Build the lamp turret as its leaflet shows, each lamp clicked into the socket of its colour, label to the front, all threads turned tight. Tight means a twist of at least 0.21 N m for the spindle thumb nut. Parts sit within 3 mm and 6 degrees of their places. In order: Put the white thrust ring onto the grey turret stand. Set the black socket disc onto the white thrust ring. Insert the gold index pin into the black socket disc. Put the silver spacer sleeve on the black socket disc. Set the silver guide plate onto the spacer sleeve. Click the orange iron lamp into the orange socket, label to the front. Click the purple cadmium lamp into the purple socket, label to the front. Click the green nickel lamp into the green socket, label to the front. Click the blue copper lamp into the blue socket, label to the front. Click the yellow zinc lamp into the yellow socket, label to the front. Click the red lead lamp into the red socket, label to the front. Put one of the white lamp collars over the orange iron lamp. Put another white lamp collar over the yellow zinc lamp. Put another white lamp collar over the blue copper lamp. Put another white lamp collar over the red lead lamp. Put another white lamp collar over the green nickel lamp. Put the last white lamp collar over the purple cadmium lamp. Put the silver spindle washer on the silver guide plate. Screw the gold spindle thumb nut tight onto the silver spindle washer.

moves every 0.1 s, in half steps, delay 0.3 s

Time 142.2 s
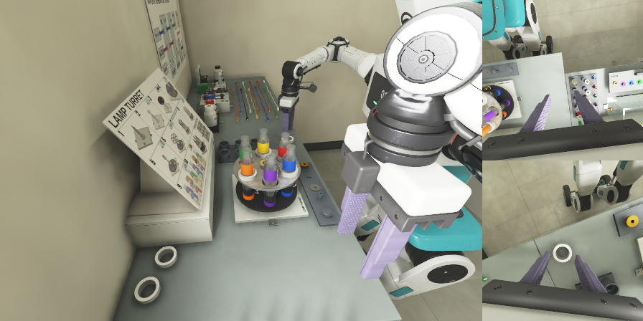C536 R547624473500600500456500410063e605550521 L539576298500600500507500400060e587543251

R500512500
R503524501
R503530501498500501500
R503530501
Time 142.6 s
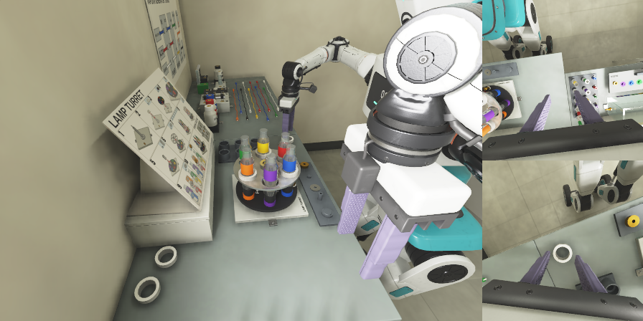C536 R547625473500600500456500410063e604550521 L539576298500600500507500400060e587543251

R502522499
R502516499
R500508500
hold
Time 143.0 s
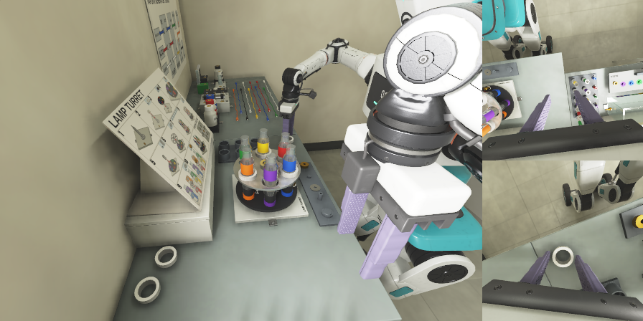C536 R548631473500600500456500410063e605552521 L539576298500600500507500400060e587543251

hold
R500500500500500500460
R500500500500500500460
R500500500500500500460
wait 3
R500500500500500500460
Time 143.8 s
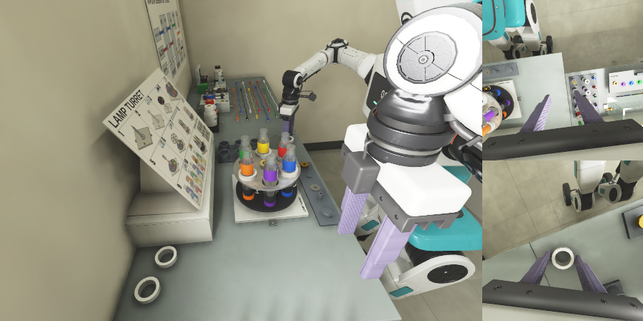C536 R548632473500600500456500410063e605552521 L539576298500600500507500400060e587543251

R500500500500500500490
R500496500500500500490
R499478498500502500490
R498456492500506500500
R494432474500510500500
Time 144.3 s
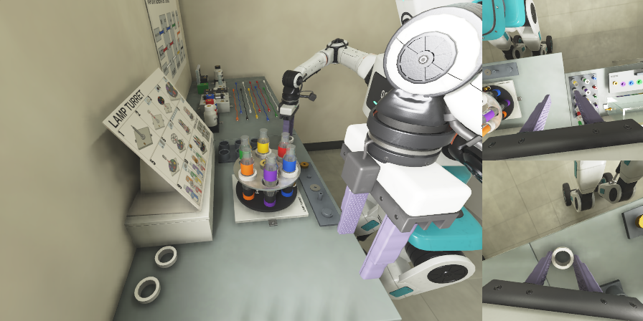C536 R548632473500600500456500410052e605552521 L539576298500600500507500400060e587543251

R490416453502514499500
R485414438501516497500e441452480
R482420428499516498500e437442473
R481426422498516501500e435440463
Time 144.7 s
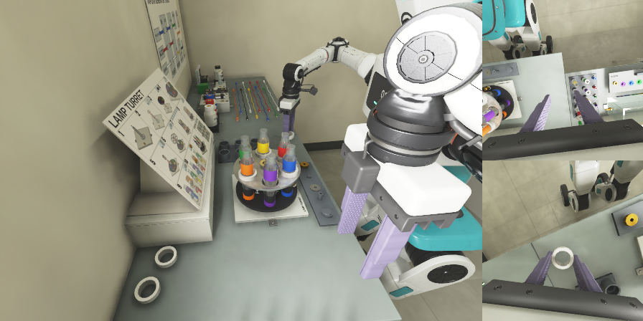C536 R547621469499600500451499413052e601548520 L539576298500600500507500400060e587543251

R481432418498516501500e434444457
R480436416500518500500e435444450
R479436414500518500500e437442442
R478440412498516501500e444444437
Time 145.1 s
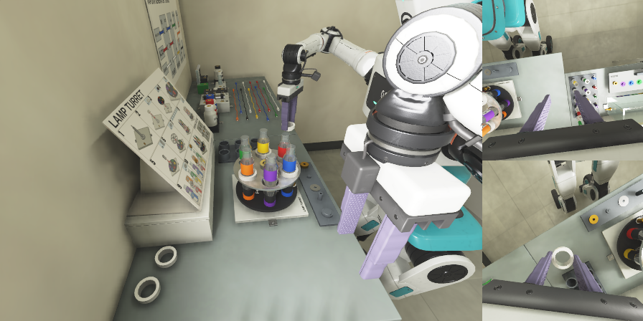C536 R543603453500600500441500420052e586535512 L539576298500600500507500400060e587542251

R478442411498516501500e448448432
R477446409498516501500e452452426
R478448406498516501500e456454421
R477454404498516501500e461460417
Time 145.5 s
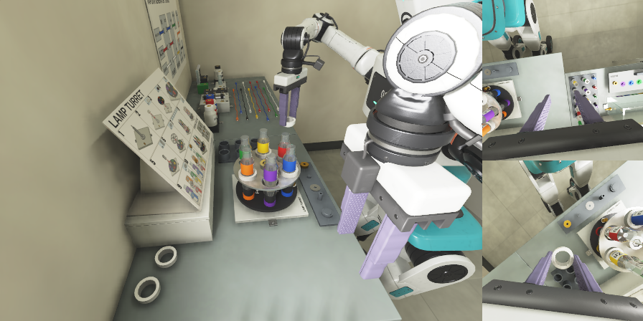C536 R538590434500600501430500428052e572522497 L539576298500600500507500400060e587543251

R476460407498516501500e466466414
R478474415498514501500e472476422
R482488428498512501500
R489500456498508501500
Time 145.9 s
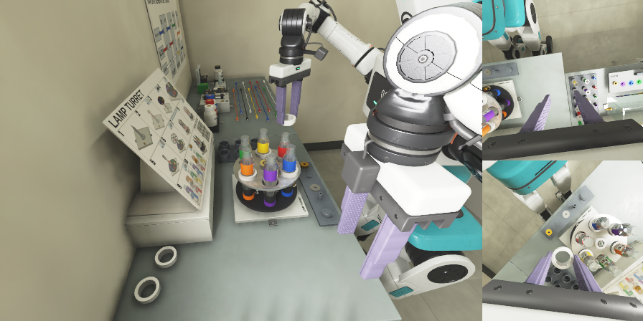C536 R533579413500600500422500437052e563513479 L539576298500600500507500400060e587543251

R496508482498504501500
R497510495
hold
R500502500
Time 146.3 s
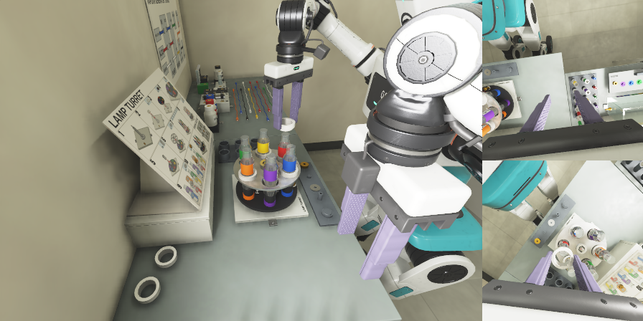C536 R530576400500600500417500444052e560511469 L539576298500600500507500400060e587543251

hold
hold
R502520499
R502538499
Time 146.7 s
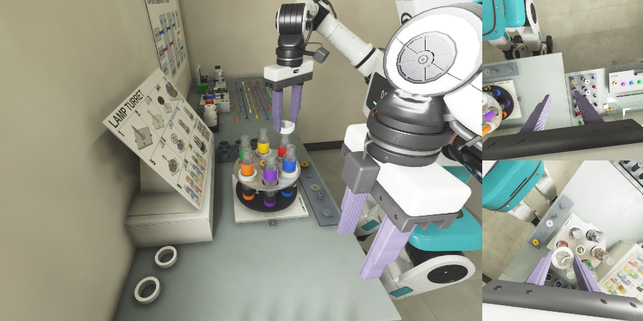C536 R530578399500600499417500444052e559511469 L539576298500600500507500400060e587543251

R501544502
R500540500
R500538500
R500536500
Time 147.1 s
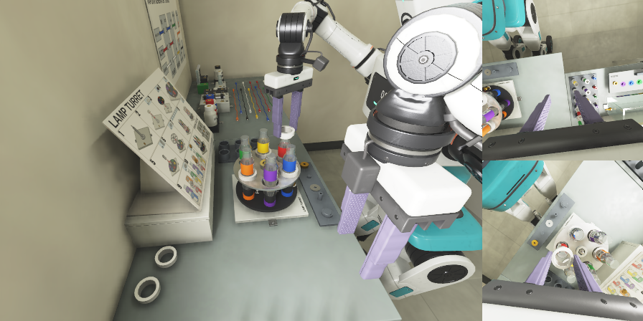C536 R530584399500600499417500444052e558514470 L539576298500600500507500400060e587543251

R500546500e493510499
R500554500
R500550500
R500542500
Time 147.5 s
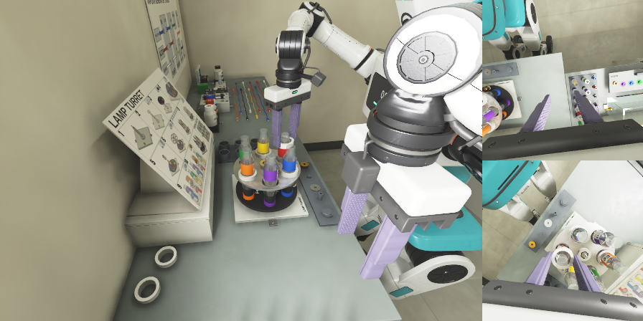C536 R530593399500600500417500444052e556517470 L539576298500600500507500400060e587543251

R500528500
R500518500
R500514500
R500514500
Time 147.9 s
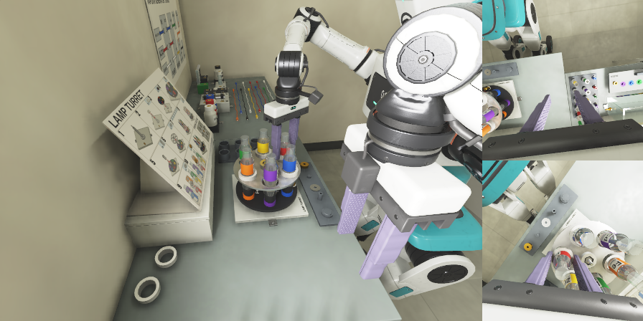C536 R530603399500600499417500444052e554520470 L539576298500600500507500400060e587543251

R500510500
hold
hold
R500500500500500500500
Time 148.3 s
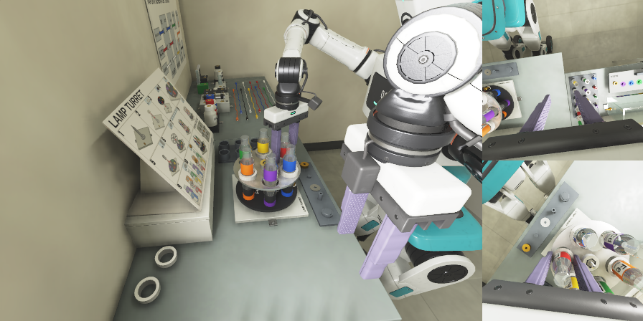C536 R530605399500600499417499444052e553521470 L539576298500600500507500400060e587543251

hold
hold
hold
R500500500
hold
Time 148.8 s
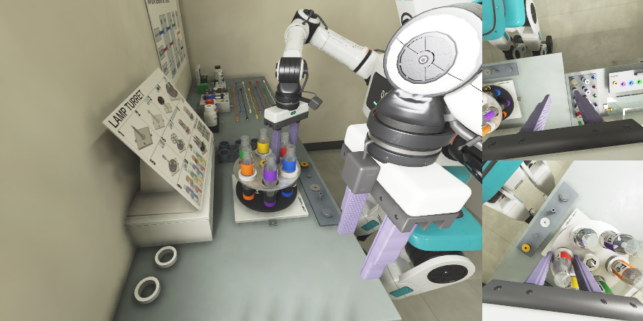C536 R530605399499600499417499444052e553521470 L539576298500600500507500400060e587543251

hold
hold
R500500500500500500511
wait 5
L500500500500500500503
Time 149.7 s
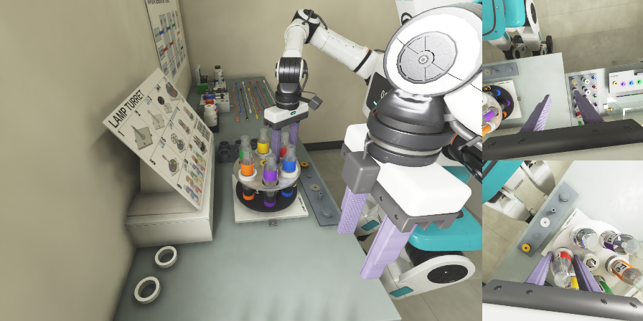C536 R530605399499600499417499444063e553521470 L539576298500600500507500400060e587543251

R500488500 L493500504500490500500
R500470500 L481498507501472502500
R500444500 L467504510499450503500
R500416500502500499497 L454512514498428505500
R499406512502494499500 L445518519498416505500e471474517
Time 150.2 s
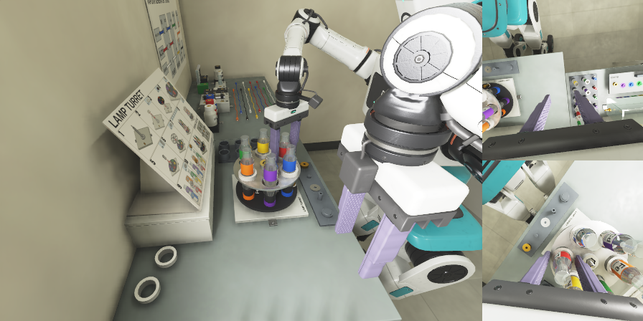C536 R530602399500600499417499444063e554520470 L537576299500600500517500401061e585542251

R498410528500484500500 L441522521496412506500e466468522
R498428555500472500500 L443522520496410506500e462474523
R497452584501462497500 L445524519496410504500e458476528
R496472598501456497500 L445526519495410503500e454476532
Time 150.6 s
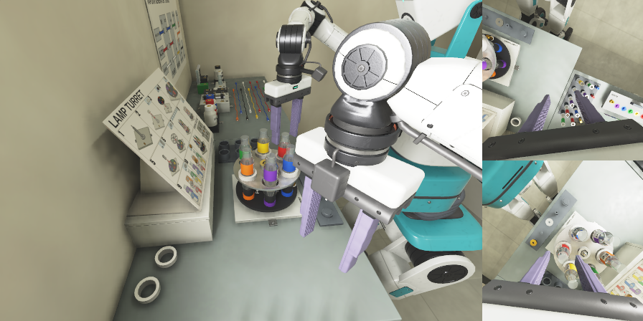C536 R530583402499600500420499440060e559514472 L526580303497600496570499429063e579536255

R495482606500456500500 L441528521495410503500e450476539
R497488605500458500500 L443528520495410503500e449480541
R497492605502458499500 L447528520494412501500e449482546
R495494606502456499500 L447528520494412501500e449482550
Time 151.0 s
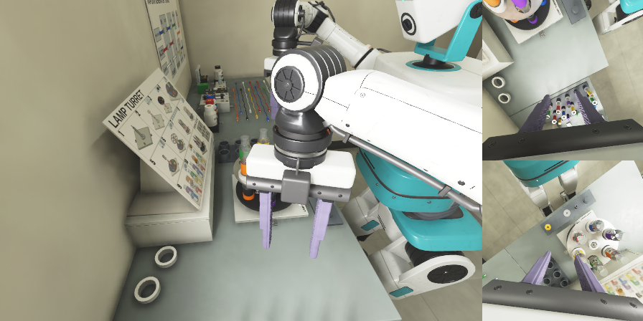C536 R529575423500600499443499418060e566518488 L513586307500600491599499490063e568531263

R495496606502456499500 L447528520494410501500
R497500605502458499500e544528547 L450526521495410498500
R494504604503458501500 L453526522496412497500
R495506592503462501500 L453526522496412497500
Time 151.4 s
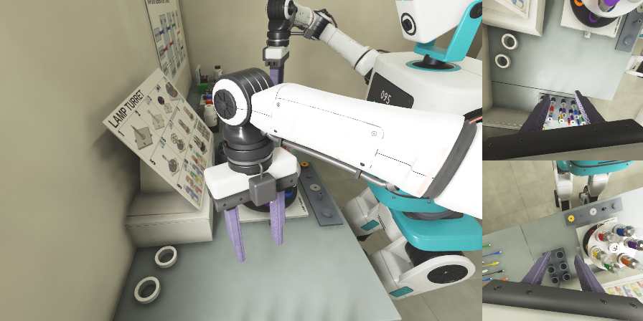C536 R528573446500600499472499404060e575526502 L502592311508599488584500555063e556527274

R497510575502468499500 L451528522498410496500
R498510550502478499500 L447530524498410496500
R498508528502488499500 L445530523498412496500
R499506512500494500500 L445528525500412496500
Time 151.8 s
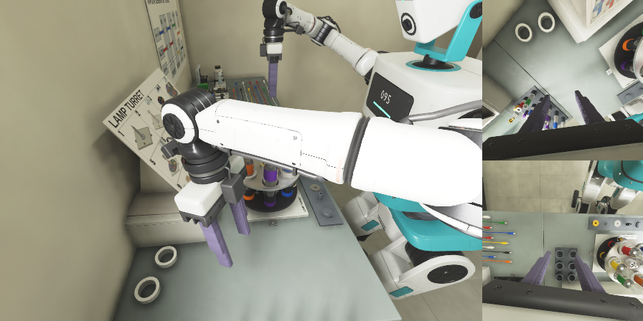C536 R528575466500600499500499400060e584532510 L491598316518598495530499595063e546530286

R500504504 L445528525502412495500
L444530526503410496500
L443530524503410496500
L440530523503412496500
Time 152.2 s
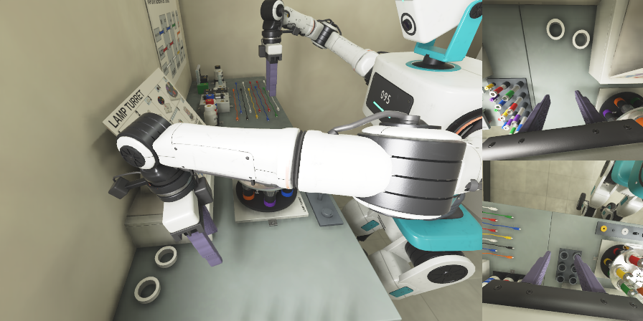C536 R528576470500600499507499400060e585534511 L479604322522597509463500593063e537537298

L438530524504412498500
R498500501 L438532524504410498500
L441530521504410500500
L439530522504410500500
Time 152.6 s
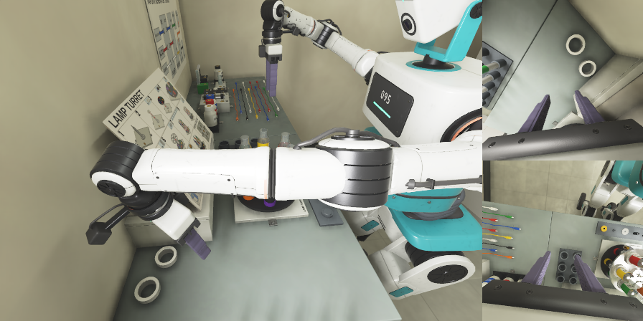C536 R528576470500600500506500400060e585534511 L466611328514596524413500549063e532547308

L438530520505410502500
L442532518505420502500
L452528511505432502500e502498495
L466522508504452503500e504494491
